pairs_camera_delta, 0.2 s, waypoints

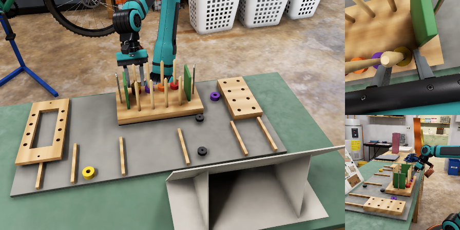R -140 -120 1084, 10 95 28, -98 14 -12, 41. Camera 749, -1 -72 -70

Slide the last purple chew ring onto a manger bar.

position x=-4 y=-58 z=-19 rotation rx=+0.3 ry=-0.6 rz=+0.0
